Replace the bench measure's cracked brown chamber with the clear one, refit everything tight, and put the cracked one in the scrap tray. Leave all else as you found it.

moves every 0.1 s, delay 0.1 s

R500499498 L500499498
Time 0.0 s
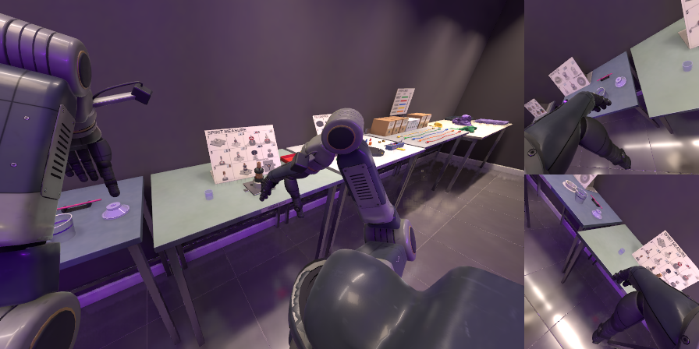C527 R513571345500600499423500564096t515488623i521606624m504606625r487607622l472604602e578582327 L419546330500600500577500437096t515512623i521394624m504394625r487393622l472396602e442555265 E450526

R500498498 L500498498
R500495499e500496500 L500495498e500496500
R500491499e500492500 L501491498e500492500
R500487498e500489500 L501487498e500487500
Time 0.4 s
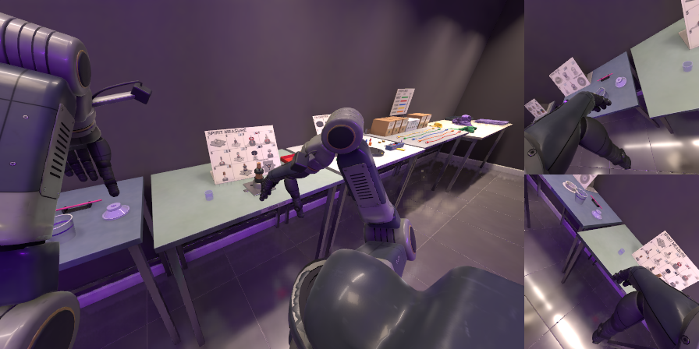C527 R513571345500600499423500564096t515488623i521606624m504606625r487607622l472604602e578583327 L419546330500600500577500437096t515512623i521394624m504394625r487393622l472396602e442556265 E450526

R500483498e500485500 L500483498e501483500
R500479498e499480500 L500479498e501479500
R500476498e499478501 L500476498e501476500
R500473499e499475502 L500473498e501473499
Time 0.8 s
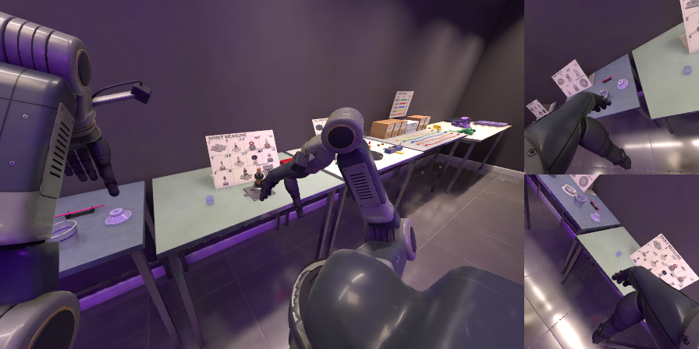C527 R513571345500600499423500564096t515488623i521606624m504606625r487607622l472604602e578583327 L419546330500600500577500437096t515512623i521394624m504394625r487393622l472396602e442556265 E450526

R500472499e499474502 L501473499e501472499
R501476498e500478500 L501477499e500477500
R501478498e500479500 L500478498e500478500
R500478499e500479500 L500478498e500478500
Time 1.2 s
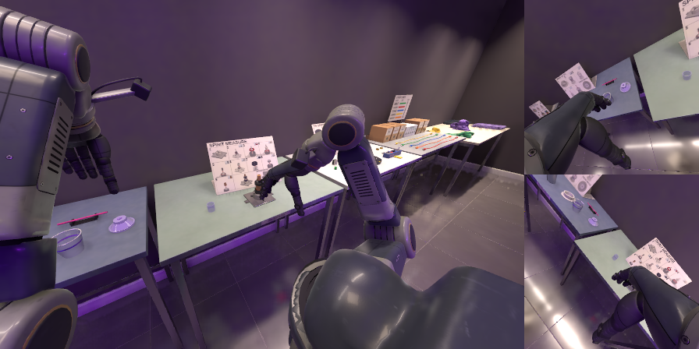C527 R514569345500600499423500564096t515488623i521606624m504606625r487607622l472604602e578582328 L419545330500600500577500437096t515512623i521394624m504394625r487393622l472396602e442555265 E450526

R500478498e500479500 L500478498e500478500
R500478498e500479500 L500478498e501478500
R500479498e499481500 L500479498e501480500
R500478498e499480500 L500479498e500479500
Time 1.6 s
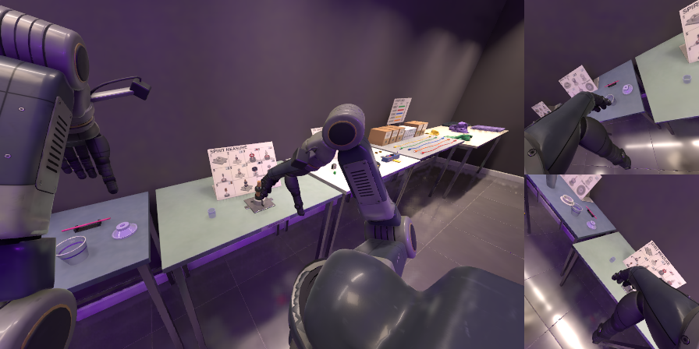C527 R514569345500600499423500564096t515488623i521606624m504606625r487607622l472604602e578582328 L419544330500600500577500437096t515512623i521394624m504394625r487393622l472396602e442554264 E450526

R500477498e500479500 L500478498e500478500
R500477499e500478500 L500477498e500477500
R500477499e500479500 L501477498e501477500
R500477498e500479500 L500477498e500477500
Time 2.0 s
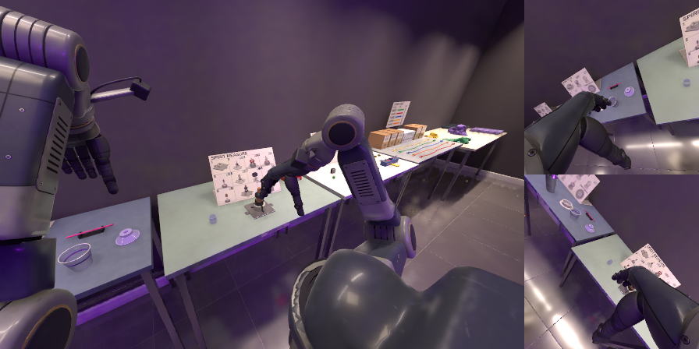C527 R513569345500600499423500564096t515488623i521606624m504606625r487607622l472604602e578582328 L419545330500600500577500437096t515512623i521394624m504394625r487393622l472396602e442555264 E450526

R500477498e500479500 L500478498e500478500
R500478498e500480500 L500478498e500478500
R500477498e499479500 L500477498e501477500
R501478498e500479500 L500477498e501478500
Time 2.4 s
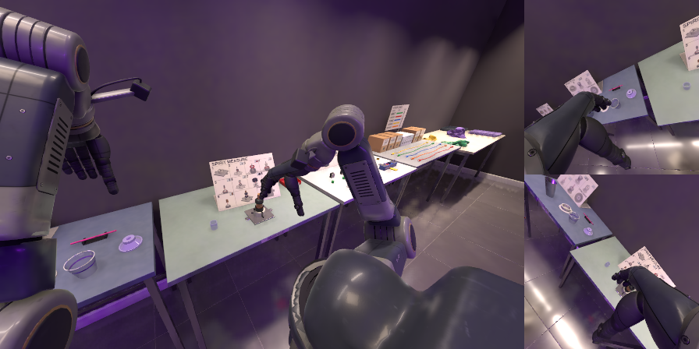C527 R513569345500600499423500564096t515488623i521606624m504606625r487607622l472604602e578582327 L419545330500600500577500437096t515512623i521394624m504394625r487393622l472396602e442555264 E450526

R501478498e500479500 L501478498e500478500
R500478498e500480500 L501479498e500479500
R500477498e499479501 L500478497e500478500
R500478498e499479501 L500478497e500478500
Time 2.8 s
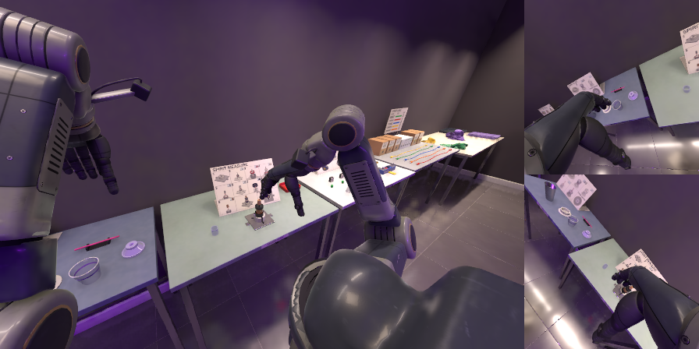C527 R513569345500600499423500564096t515488623i521606624m504606625r487607622l472604602e578582327 L419545330500600500577500437096t515512623i521394624m504394625r487393622l472396602e442555264 E450526

R500478498e500480500 L500478498e500478500
R500479498e500480500 L500479498e501479500
R500482498e500483499 L500481498e500482501
R500485498e500486498 L501486498e499487501
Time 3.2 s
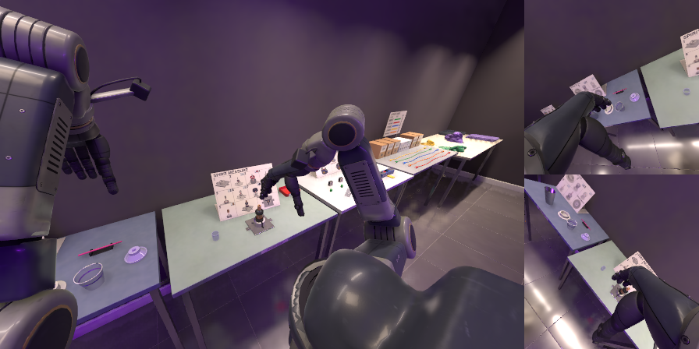C527 R513570345500600499423500564096t515488623i521606624m504606625r487607622l472604602e578582327 L419545330500600500577500437096t515512623i521394624m504394625r487393622l472396602e442555264 E450526

R500489498e500490499 L500490498
R500494498 L500494498
hold
hold
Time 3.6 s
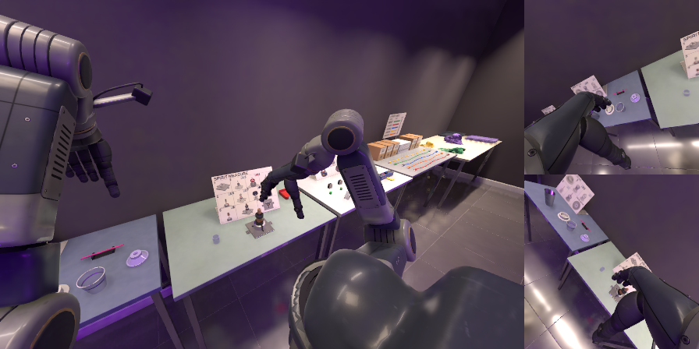C527 R513571345500600499423500564096t515488623i521606624m504606625r487607622l472604602e578583327 L419546330500600500577500437096t515512623i521394624m504394625r487393622l472396602e441556265 E450526

hold
hold
B501498500
B502494500
B503489500
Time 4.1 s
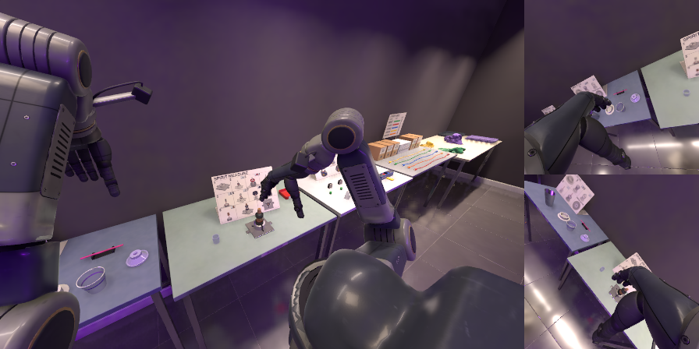C527 R513571345500600499423500564096t515488623i521606624m504606625r487607622l472604602e578582327 L419546330500600500577500437096t515512623i521394624m504394625r487393622l472396602e442555265 E450526

B504484499
R502500501 B506479499
B507474499
B508469499
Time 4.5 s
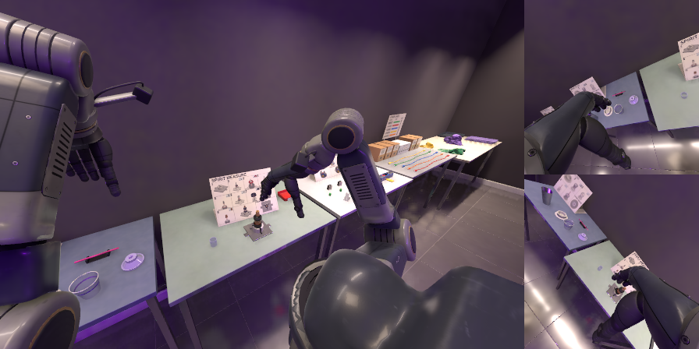C527 R514571345500600500423500564096t515488623i521606624m504606625r487607622l472604602e578582328 L419546331500600500577500437096t515512623i521394624m504394625r487393622l472396602e442555265 E450526

L500499498 B509465499
B511462499
B512458499
B512455498
